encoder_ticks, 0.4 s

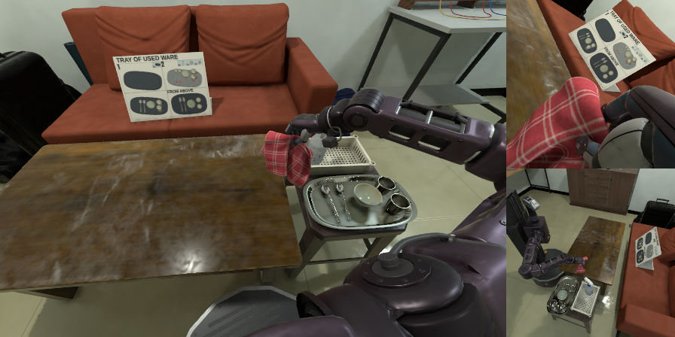R joints 32 91 -31 121 82 -43 12, 448 -307 212, 16 7 -98, 91 37 18, 0, tips 19 45 99, 18 56 106, 3 42 103, -10 44 102, -24 46 92. Torso joints 305. Base. Head -24 49. Camera 121 -34 573, 60 -27 -75, -41 -91 0
2411,3085,1690,3423,2982,1556,2188,0,19,45,99,18,56,106,3,42,103,-10,44,102,-24,46,92,305,0,0,2048,1774,2602

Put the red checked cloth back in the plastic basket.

2451,3263,1525,3325,3243,1721,1959,0,17,61,89,17,35,98,3,37,100,-10,45,102,-24,46,92,303,0,0,2048,1774,2602
